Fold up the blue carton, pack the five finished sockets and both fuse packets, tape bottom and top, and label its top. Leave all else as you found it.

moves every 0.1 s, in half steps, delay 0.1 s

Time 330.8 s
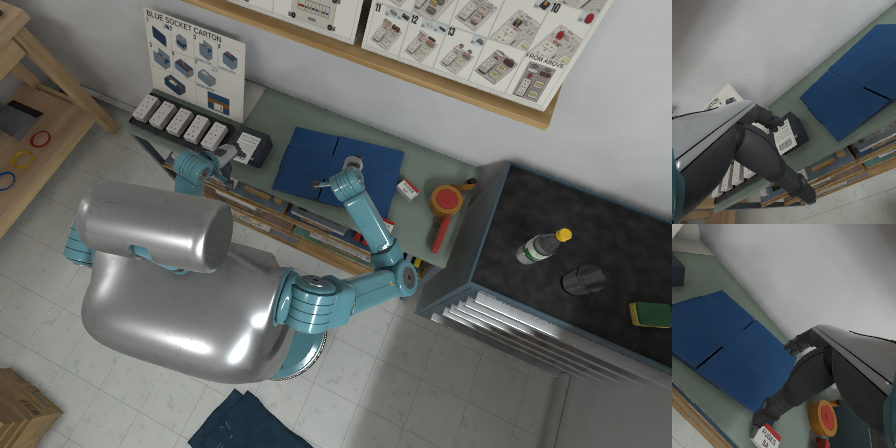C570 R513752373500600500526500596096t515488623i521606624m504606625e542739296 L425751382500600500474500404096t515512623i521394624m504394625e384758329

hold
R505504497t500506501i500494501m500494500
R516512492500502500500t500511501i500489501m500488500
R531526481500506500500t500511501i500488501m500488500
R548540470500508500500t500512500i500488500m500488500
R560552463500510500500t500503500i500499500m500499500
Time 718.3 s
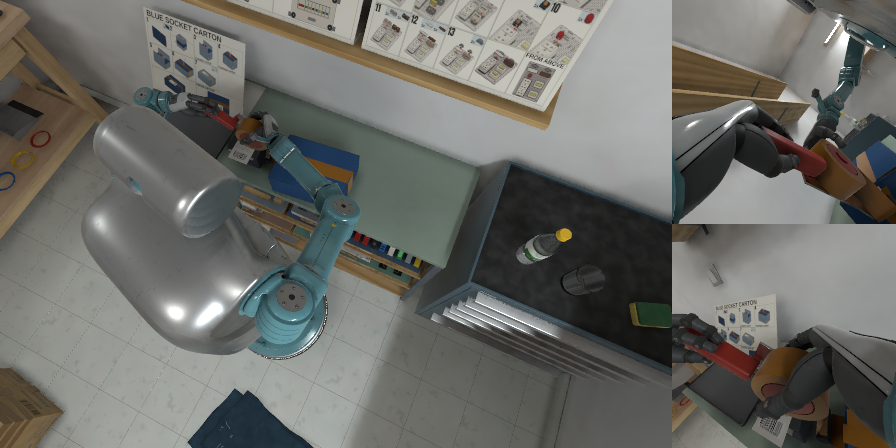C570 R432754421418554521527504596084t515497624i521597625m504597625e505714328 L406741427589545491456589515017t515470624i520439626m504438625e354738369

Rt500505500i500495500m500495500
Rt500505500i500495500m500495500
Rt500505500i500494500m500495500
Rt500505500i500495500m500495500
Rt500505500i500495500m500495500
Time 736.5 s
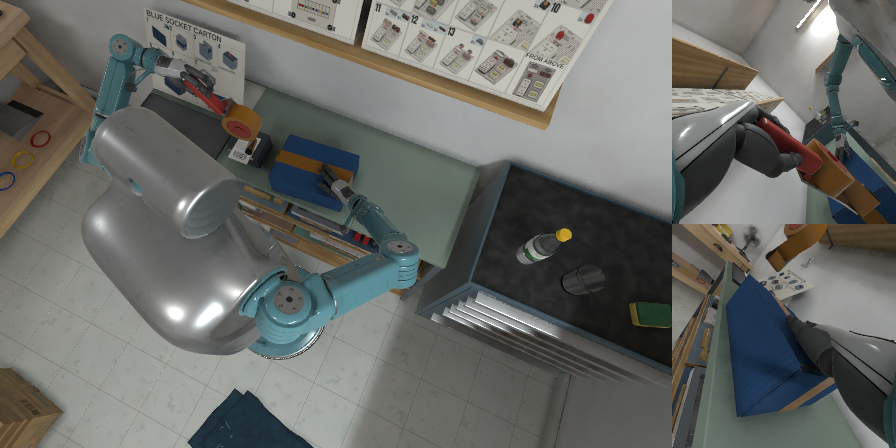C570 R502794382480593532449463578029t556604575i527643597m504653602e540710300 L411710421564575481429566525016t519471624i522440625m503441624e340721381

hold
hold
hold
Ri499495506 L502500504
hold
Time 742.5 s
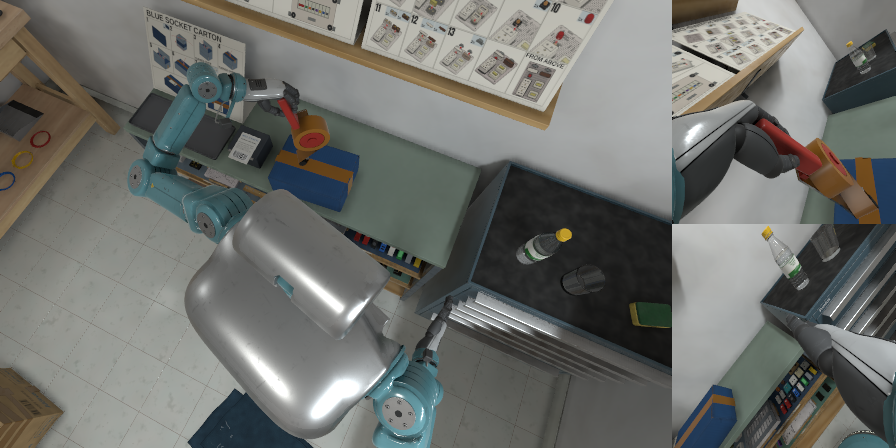C570 R563757282457522588587536533030t556604574i527644596m505654602e532718169 L475702398536593510411538474017t515471624i521440625m505439625e389706351

B514429498
B514429498
B513429498
B513430497
B513431497
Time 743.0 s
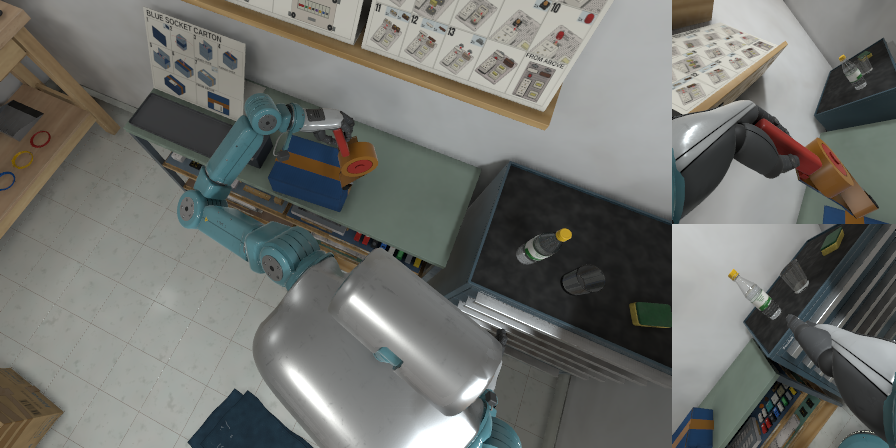C570 R596757259458522588587536532030t556604574i527644596m505654602e564718147 L509702377537593510411538475017t515471624i521440625m505439625e423706331

Lt504470489 B513433498
B513435498
B512438498
B511442498
B510446498
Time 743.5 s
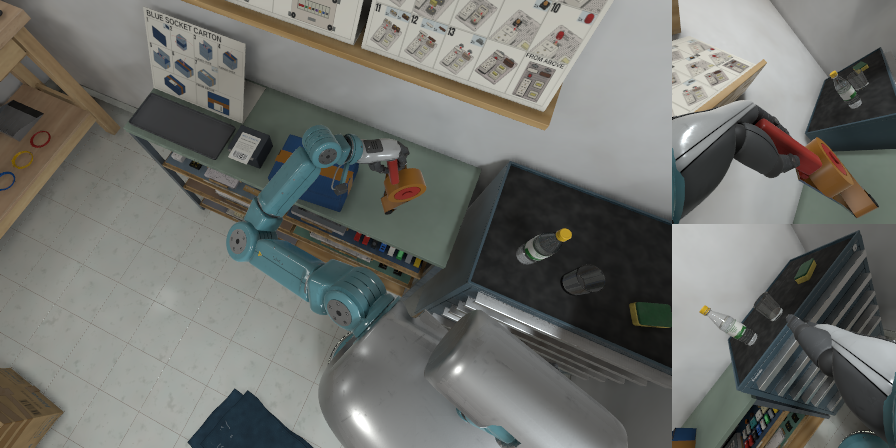C570 R627757238459522589588536532030t556604574i527644596m505654602e594718127 L541702357537593510411538476017t515471624i521440625m505439625e454706311

B510450498
B509454498
B508459499
B506465499
B505471499
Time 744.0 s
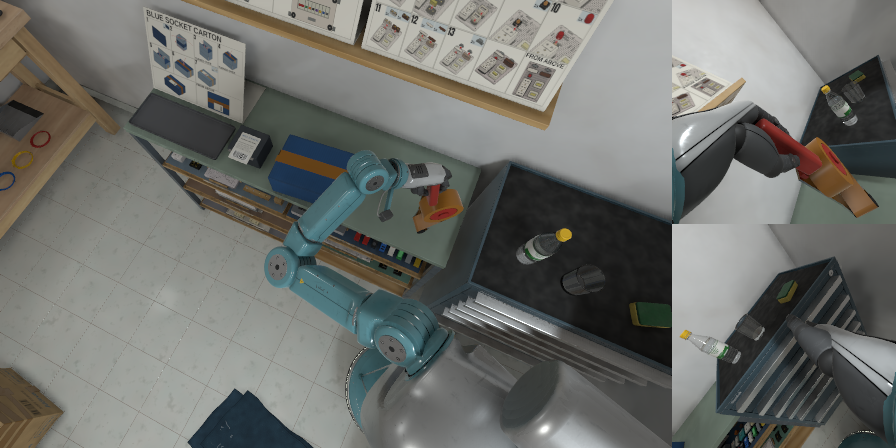C570 R648757223459522589588537531030t556604574i527644596m505654602e616718111 L563702342537593509410538476017t515471624i521440625m505439625e477706296

B505477499
B504482499
B502488500
hold
hold
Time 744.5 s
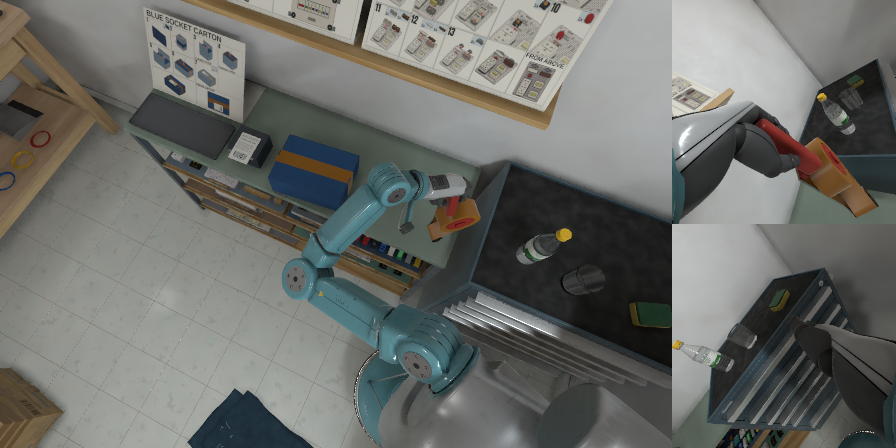C570 R657757217460522589588537531030t556604574i527644596m505654602e626718104 L572702336536593509410538476017t515471624i521440625m505439625e487706290

hold
hold
hold
hold
hold
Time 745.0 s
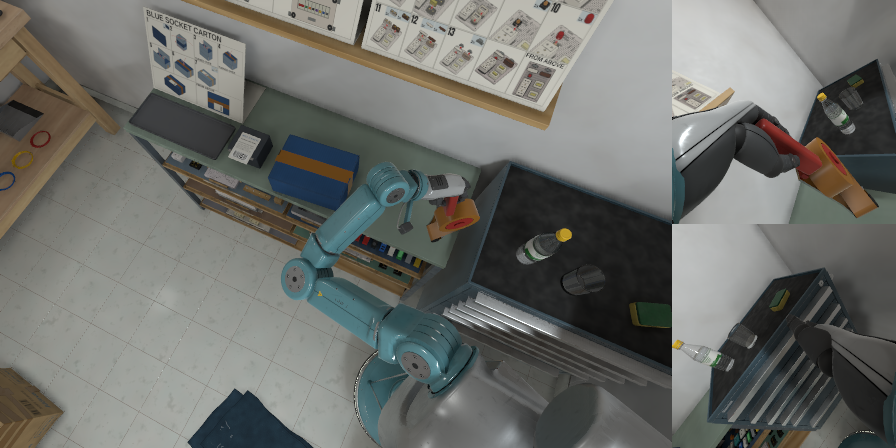C570 R656757217460522589588536531030t556604574i527644596m505654602e626718104 L572702336537593509410538476017t515471624i521440625m505439625e487706290

Lt505470488
hold
hold
L487502498499492498500
L473508496498482496500
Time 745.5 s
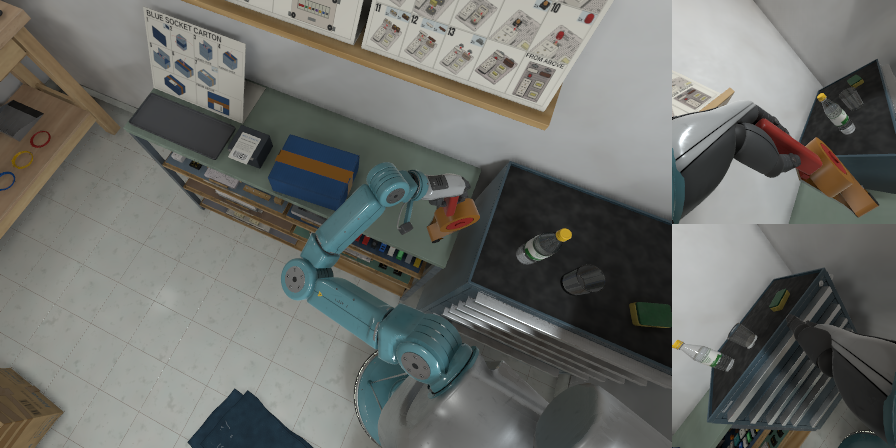C570 R656757217460522589588536531030t556604574i527644596m505654602e626718104 L571702336537593509411538476016t516471624i521440625m505439625e487706290

L453518500496468493500
L437522509494454489500
L429528524494446489500
L432530539494444489500
L443532551493442490500
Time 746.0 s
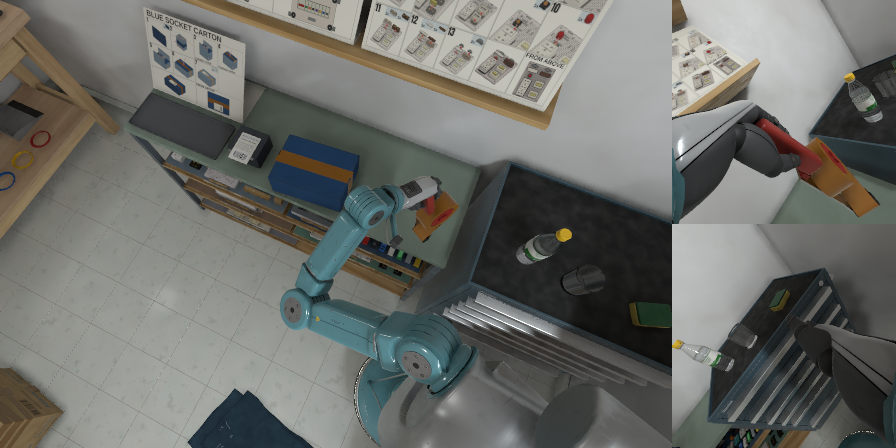C570 R656757217460522589588536531030t556604574i527644596m505654602e626718104 L557708340538591519428542444016t516471624i521440625m505439625e486717275

L455532556493442490500
L476530561494442489500
L495530564494442489500
L529532562494442489500
L560530557494442489500
